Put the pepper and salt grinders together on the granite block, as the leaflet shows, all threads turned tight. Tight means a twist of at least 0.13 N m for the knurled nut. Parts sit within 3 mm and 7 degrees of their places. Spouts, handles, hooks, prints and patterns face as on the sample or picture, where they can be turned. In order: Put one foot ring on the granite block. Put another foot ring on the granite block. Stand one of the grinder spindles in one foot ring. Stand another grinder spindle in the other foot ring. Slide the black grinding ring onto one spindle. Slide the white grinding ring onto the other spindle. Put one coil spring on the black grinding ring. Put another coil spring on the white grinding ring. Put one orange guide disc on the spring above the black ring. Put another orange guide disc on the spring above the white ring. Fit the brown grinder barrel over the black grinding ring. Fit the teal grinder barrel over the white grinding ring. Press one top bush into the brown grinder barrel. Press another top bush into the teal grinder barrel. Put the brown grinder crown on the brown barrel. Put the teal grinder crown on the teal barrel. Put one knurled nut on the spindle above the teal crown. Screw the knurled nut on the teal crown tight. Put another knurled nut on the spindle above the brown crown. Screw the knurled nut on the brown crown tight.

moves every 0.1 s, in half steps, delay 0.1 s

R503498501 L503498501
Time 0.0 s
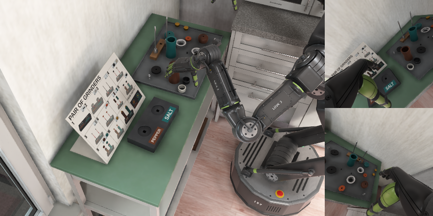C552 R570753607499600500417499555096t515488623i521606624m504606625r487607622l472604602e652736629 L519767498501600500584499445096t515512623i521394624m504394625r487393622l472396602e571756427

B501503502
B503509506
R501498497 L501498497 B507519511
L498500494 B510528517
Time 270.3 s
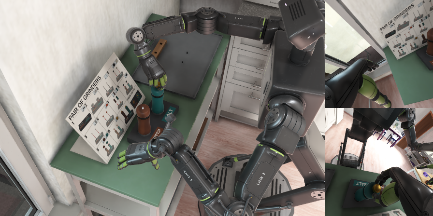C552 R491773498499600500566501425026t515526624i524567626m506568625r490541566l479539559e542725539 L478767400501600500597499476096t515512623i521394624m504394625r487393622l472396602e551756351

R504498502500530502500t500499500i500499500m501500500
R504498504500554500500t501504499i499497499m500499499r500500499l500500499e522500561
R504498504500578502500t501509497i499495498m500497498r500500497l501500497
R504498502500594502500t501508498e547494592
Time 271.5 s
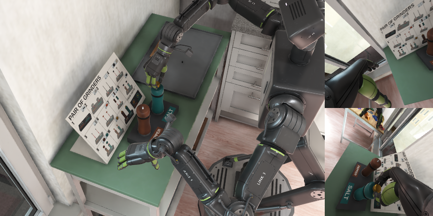C552 R490772498497600502428499430019t515529624i524563625m506564625r490541559l479540553e560709569 L478767400501600500597499476096t515512623i521394624m504394625r487393622l472396602e551756350

R502498500500576500500t501511497i499495498m500496498r499501498l500501499e486518489
R502496500500586502500t501509498i499495499l500501499
R502496500500594502500t501510497
R502496500498600502500t502512497i498494498m500495498r500501499
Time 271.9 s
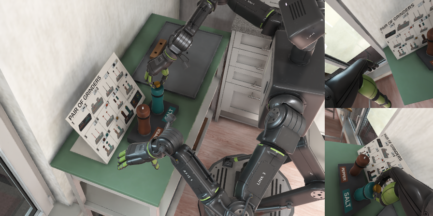C552 R491772498499600502402499481019t514529624i524563625m506564625r490542556l478542551e557710565 L478767400501600500597499476096t515512623i521394624m504394625r487393622l472396602e551756351

R502496500498604502500t502513497i498493498m500494498e453494424
R500496500500604502500i499492498
R500496500500604500500
R502498500500604500500e463512411
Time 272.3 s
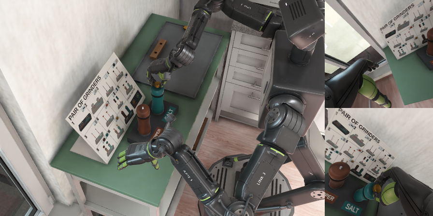C552 R491772497498600501416498554019t514530624i524563626m506564625r490543556l478542551e548709551 L478767400501600500597499476096t515512623i521394624m504394625r487393622l472396602e551756350

R504498500500602500500t502511497i498494498
R504496500500596500500t502510497m500495498
R504496502500580500500t501508498i499495498m500496498
R504496502500558500500m500496499
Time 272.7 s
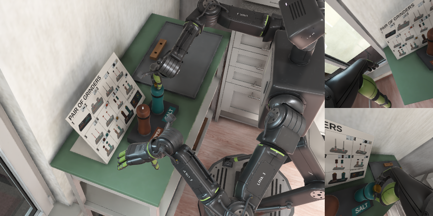C552 R491773497499600500476499597019t514529624i524563626m506564625r490543556l478542551e541713534 L478767400501600500597499476096t515512623i521394624m504394625r487393622l472396602e551756350

R502498502500534500500t501507499i499496499m500497499
Ri499496499
Rr500500501l500500501
hold
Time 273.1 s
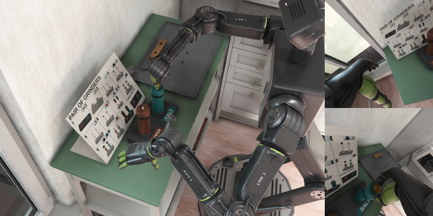C552 R491773497500600500506500600020t514529624i524563626m506564625r490543556l478542551e540716528 L478767400501600500597499476096t515512623i521394624m504394625r487393622l472396602e551756351

Rt501506499
Rt501503499i500498499m500499499
R504496502500496500500t500499500i500501500m500501500r500500499l500500499
R504496502500478500500t500498500i500503500m500502500e502484508
R502494504500456500500t500496500i500504500m500504500e509458520
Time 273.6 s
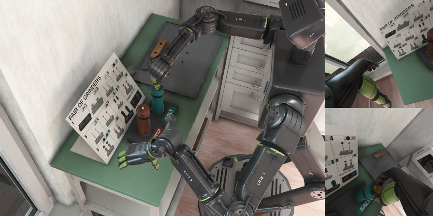C552 R491773497500600500504500600022t514528624i524564625m506565625r490542557l478542551e540716528 L478767400501600500597499476096t515512623i521394624m504394625r487393622l472396602e551756350

R504494504500432500500t500495500i500506500m500506500r500499502l500500501e515446535
R504494504500412500500m500504500r500499504l501498505
R504496504500400500500t501498500l501497505
R502498504500396500500r500499506l500499504
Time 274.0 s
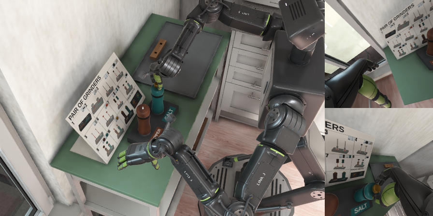C552 R491772497499600501456499590032t514523624i524570626m506571625r490541558l478541553e543707537 L478767400501600500597499476096t515512623i521394624m504394625r487393622l472396602e551756351

R502498502500398498500l500500503
R502498502500398498500r500499505
R502498502500396500500r500500502l501500502e545504578
R504498502500396500500r500500502
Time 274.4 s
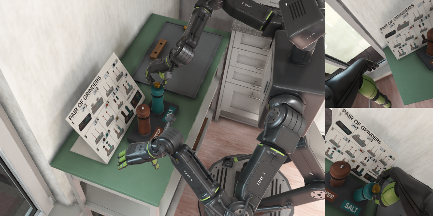C552 R491772497499600502405499533033t515523624i524571626m506571625r490540564l478540557e551706555 L478767400501600500597499476096t515512623i521394624m504394625r487393622l472396602e551756351

R502496502500406500500
R500498504498418498500l500499501
R500500504498428498500e517512523
R500498502498430500500
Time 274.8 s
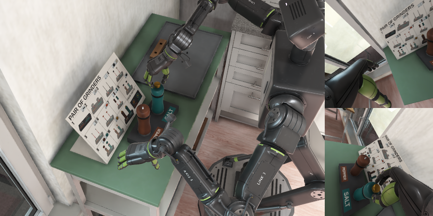C552 R491772498498600502407499462033t515523624i524571626m506571625r490540566l479539559e559708567 L478767400501600500597499476096t515512623i521394624m504394625r487393622l472396602e551756350

R500498502500430500500
R502498502500430500500
R502498502500426500500
R502500502500420500500
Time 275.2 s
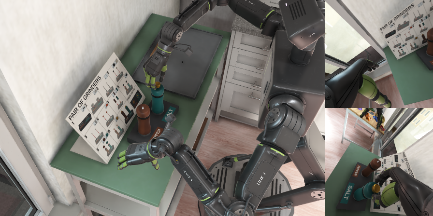C552 R490772498498600502439500421033t515523624i524571626m506571625r490540566l478539559e559714569 L478767400501600500597499476096t515512623i521394624m504394625r487393622l472396602e551756350

R502500502500414500500
R502498500500406500500
R502498500500400500500
R502500500502400500500e446508402
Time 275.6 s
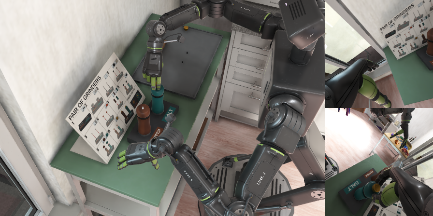C552 R490772498498600501499501400033t515523624i524571626m506571625r490540566l478539559e552724561 L478767400501600500597499476096t515512623i521394624m504394625r487393622l472396602e551756350

R504502500502410500500
R504500500500432500500
R504502502502456500500
R504498504502478500500
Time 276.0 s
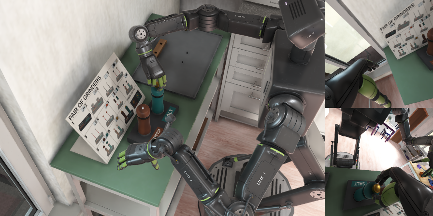C552 R490773497498600499559500420033t515523624i524571626m506571625r490540566l478539559e543726542 L478767399501600500597499476096t515512623i521394624m504394625r487393622l472396602e551756350

hold
hold
hold
R502498500502504500500t500505500i500494500m500495500
